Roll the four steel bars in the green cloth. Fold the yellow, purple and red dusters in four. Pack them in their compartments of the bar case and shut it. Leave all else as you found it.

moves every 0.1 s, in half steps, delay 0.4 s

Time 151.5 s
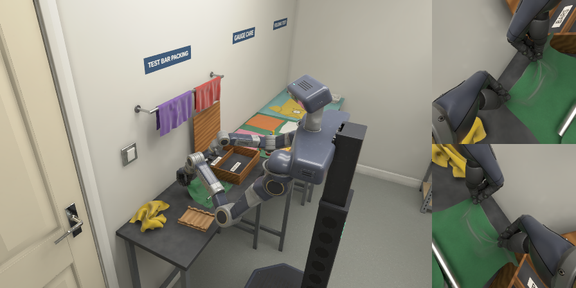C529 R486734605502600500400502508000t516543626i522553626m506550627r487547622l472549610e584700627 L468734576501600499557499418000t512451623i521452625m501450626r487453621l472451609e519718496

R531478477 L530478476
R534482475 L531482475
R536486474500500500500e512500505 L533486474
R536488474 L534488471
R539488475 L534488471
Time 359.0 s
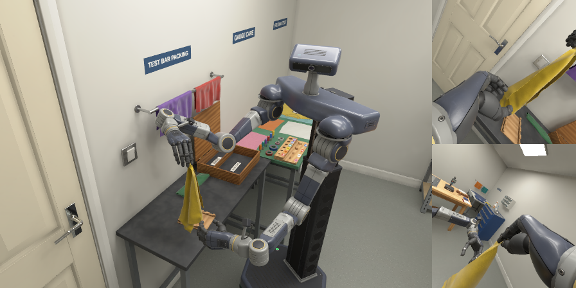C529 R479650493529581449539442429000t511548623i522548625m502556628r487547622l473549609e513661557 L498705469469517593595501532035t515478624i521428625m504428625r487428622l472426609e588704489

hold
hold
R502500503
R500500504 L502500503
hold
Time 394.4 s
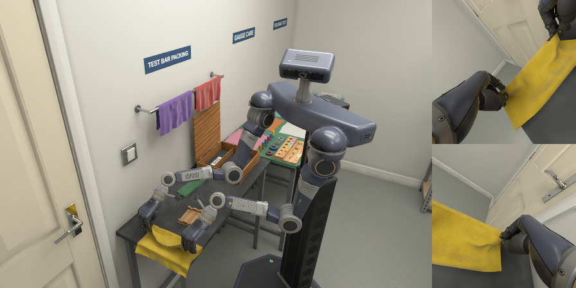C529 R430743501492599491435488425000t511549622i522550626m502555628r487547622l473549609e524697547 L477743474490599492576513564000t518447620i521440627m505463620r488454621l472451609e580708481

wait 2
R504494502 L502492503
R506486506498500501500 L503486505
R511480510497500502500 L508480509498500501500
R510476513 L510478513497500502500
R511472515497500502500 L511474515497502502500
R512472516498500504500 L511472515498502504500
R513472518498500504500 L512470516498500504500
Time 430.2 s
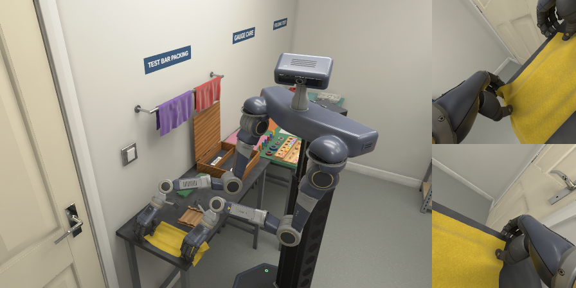C529 R428749495490599488438485423034t515522624i521571625m504571625r487572622l472574609e523704536 L479749472489599490572515568034t515478624i521428625m504429625r487428622l472426609e577708465

hold
L502504499
hold
hold
Lt501501501
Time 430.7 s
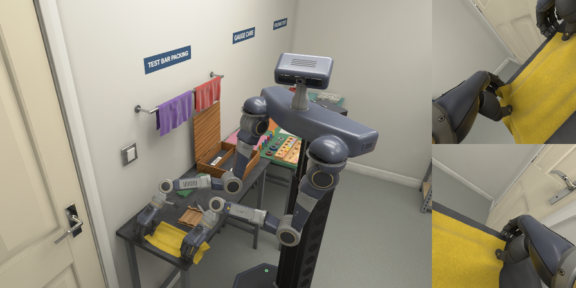C529 R428749495490599488438485423034t515522624i521571625m504571625r487572622l472574609e523704536 L478750472489599490572515568033t515477624i521428625m504429625r487428622l472426609e577708465

hold
L504504500498500501500
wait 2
L502508499t502502500
L502510496t502504500i500498500m500498500r500498500l500498500
L502510496t502505500
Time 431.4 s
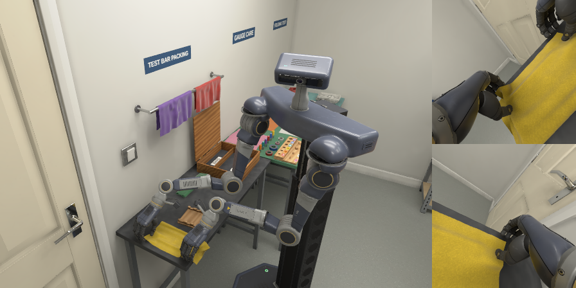C529 R428749495490599488438485423034t515522624i521571625m504571625r487572622l472574609e523704536 L478750472489599490572515567033t514477625i521428625m504429625r487428622l472426609e576708465

L500510496t502507500i500497500m500496500r500497500l500496500
L500510496
L500510496t502508501i500497500m500496500r500496500l500496500
L500508496t502508501
Lt503510501i500496500m500496500r500496500l500496500
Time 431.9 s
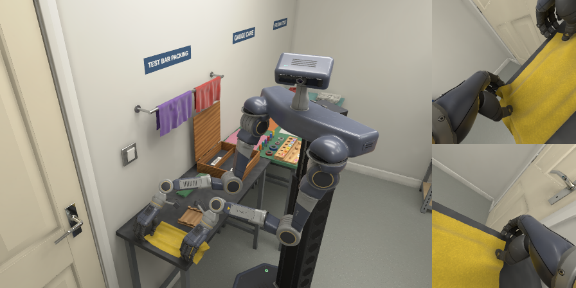C529 R428749495490599488438485423034t515522624i521571625m504571625r487572622l472574609e523704536 L478750472489599490572515567036t515478624i521427625m504427625r487426622l472425609e576708465

L501510497500500500500
L501510497t503510500i500496500m500496500r500496500l500497500
L501510497t503510500
L501510497
hold
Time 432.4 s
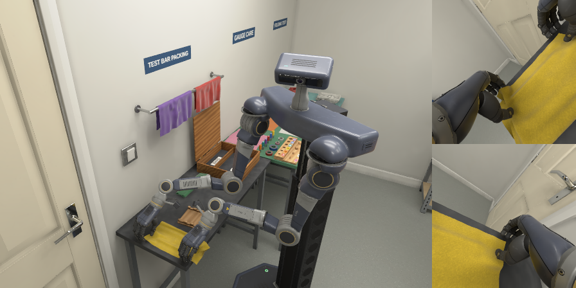C529 R428749495490599488438485423034t515522624i521571625m504571625r487572622l472574609e523704536 L477749471489599490572515568049t515485624i521422625m504421625r487421622l472418610e576708465

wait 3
Lt502505501
hold
hold
R500492500t500499500r500501500 L505502501l500499500
R502482499t500498500i500502500m500502500r500502500l500502500 L505494501t502505500
R503472501498502501500e502498492 L504480500498502501500t501503500
R505466501t500497500i500503500m500503500r500503500l500503500 L504468500498506504500t500499500
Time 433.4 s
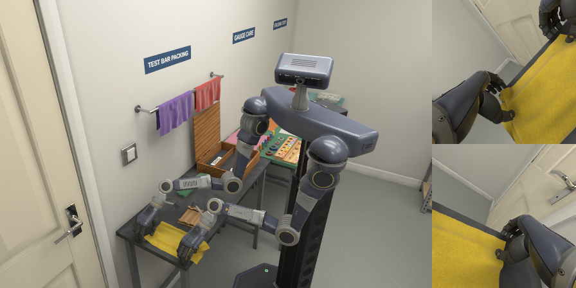C529 R428749495490599488438485423034t515522624i521571625m504571625r487572622l472574609e523704536 L476749470489599490572515567055t515489625i521419625m504418625r487418622l472417610e575708465

R508460502497506502500 L507460500498510504500t499496500
R512458500497508502500t501496500i500504500m500503500r500504500l500504500 L509458499497512502500t498495499
R514458501497508502500 L512458497495512503500
R517458502497508502500t500496500i500503500m500503500r500503500l500503500 L515458498496512505500t499498500
R521464504497508502500 L515462498498512504500
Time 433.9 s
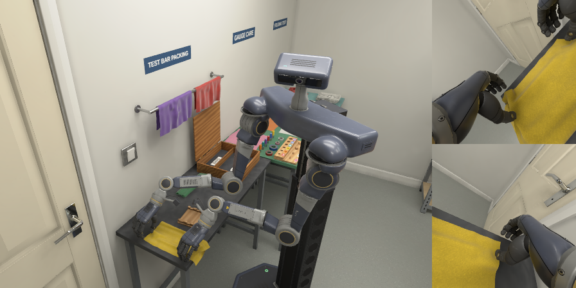C529 R428744495490599488437484424038t514520624i521573625m504574625r487574622l472576609e523704535 L476745470488599490574516566059t517493625i521419625m504418625r487418622l472415609e576708465

R519466505499506503500i500502500m500503500r500502500l500502500 L515466498499512503500
R518474503499504503500t500499500 L515474498498510501500
R514480501498504501500 L511480498498506501500
R508490502 L507488500
R503496501
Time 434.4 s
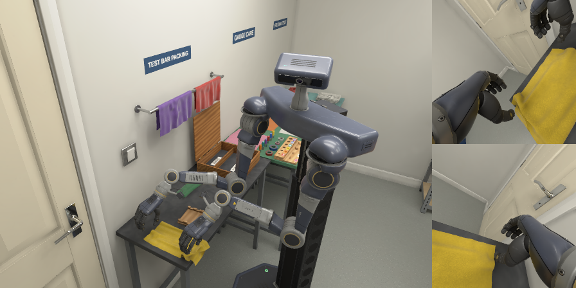C529 R432733496486598485432480430047t515516624i521578625m504578625r487578622l472580610e528706536 L479734470484598488580520557054t515488624i521419625m504418625r487418622l472415609e581709463

hold
L502500499
hold
B499504495
B498510487
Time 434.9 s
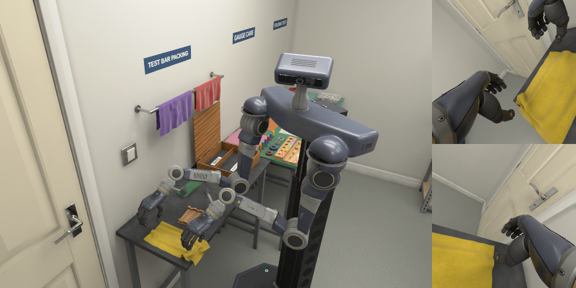C529 R434729496485598485430479432050t515515624i521579625m504580625r487580622l472582610e531707537 L481730470483598488583521552054t515488625i521419625m504418625r487418622l472415609e583709462

B497517477
B496524467
B495531458
B494536450
B494542443
B493547437
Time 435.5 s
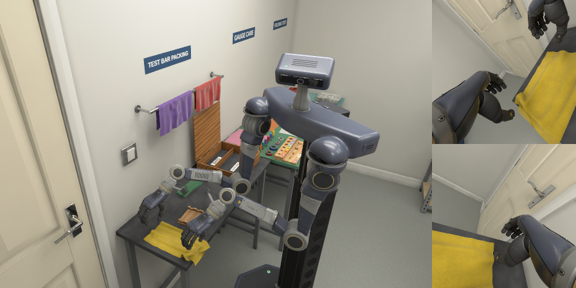C529 R436729500485598486426479436050t515515624i521579625m504580625r487580622l472582610e536707536 L482730471482598489585521548054t515488625i521419625m504418625r487418622l472415609e583709457

B493551431
B493554426
B493556422
B492558420
B492559420
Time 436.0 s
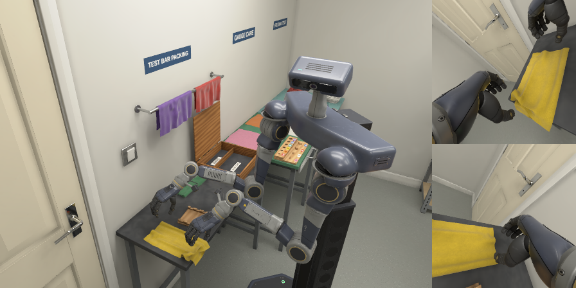C529 R447729512482598489416479450050t515515624i521579625m504580625r487580622l472582610e550707529 L487730475481598492593521532054t515488625i521419625m504418625r487418622l472415609e584709444

B492559420
B493558421
B493556423
B493554427
B493550432
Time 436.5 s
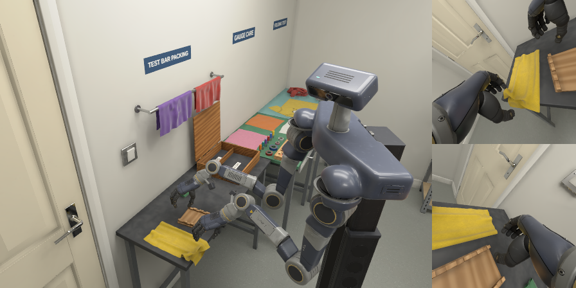C529 R468729526480598494405479477050t515515624i521579625m504580625r487580622l472582610e571707512 L495730479479598498598521503054t515488625i521419625m504418625r487418622l472415609e578709421

B493546438
B494540444
B495535452
B495529460
B496523469
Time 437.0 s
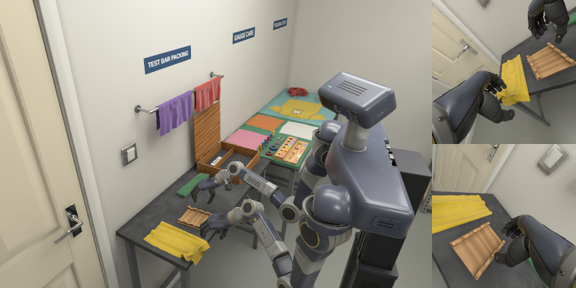C529 R490729533479598501402479505050t515515624i521579625m504580625r487580622l472582610e586707491 L503730480480598504595521476054t515488625i521419625m504418625r487418622l472415609e567709402

B497515478
B498508488
hold
hold
hold
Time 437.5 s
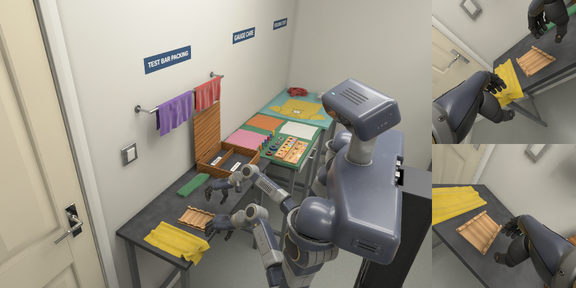C529 R505729534479598504405479521050t515515624i521579625m504580625r487580622l472582610e592707477 L508730480481598508589521460054t515488625i521419625m504418625r487418622l472415609e558709392

hold
hold
R503500485500500504500 L498500492505502501500
R502504471499500510500 L495502487509504504500
R503506459496500514500 L492506479513506506500
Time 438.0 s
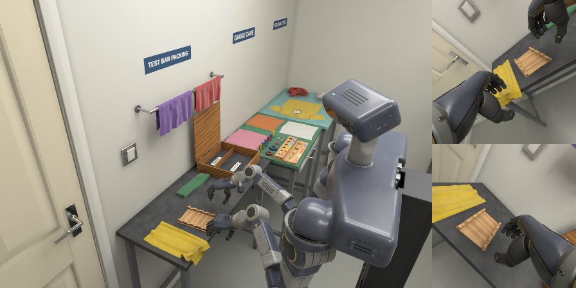C529 R507729535479598505405479523050t515515624i521579625m504580625r487580622l472582610e593707475 L509730481481598508588521458054t515488625i521419625m504418625r487418622l472415609e557709391

R505506449494502517500 L490508476517508509500t500499500i500501500r501500500l500501500
R507508440494502522500 L487508473520510511500i499500500
R506510436495502524500 L484508470522510510500i500501500r500501500
R505512434494502525500 L486510469524510509500i500500501m500501500
R503512433494500525500 L484510470525510511500m501500500
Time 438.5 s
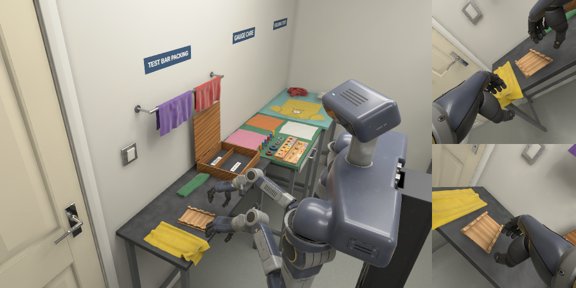C529 R507730530473596503407473524050t515515624i521579625m504580625r487580622l472582610e598708472 L508731478479597515586525457054t515488625i521419625m504418625r487418622l472415609e558710385

R503512433494500525500 L484510470523510512500m500501500
R504512432494502525500 L484510470523510512500r500501500l500501500
R504512432494502525500 L484510470523512512500t500495499i500503499m500501500
R505510437494500522500 L486508471522510510500t500500499i500501499
R504508451496500516500 L490506478517508506500t499500500
